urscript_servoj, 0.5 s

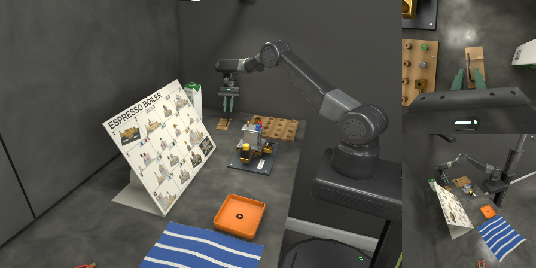R joints 23 72 28 19 96 -130, 689 -251 81, -12 41 -91, 96 28 0, 22. Torso joints 480. Base. Camera 86 998 664, 47 -75 -46, -86 -51 -4
servoj([0.3976, 1.2543, 0.4903, 0.3377, 1.6772, -2.2670])
rq_move(203)
set_torso([0.480])
set_base([0.000, 0.000, 0.0000])

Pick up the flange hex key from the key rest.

servoj([0.3990, 1.3254, 0.5033, 0.3365, 1.5936, -2.2920])
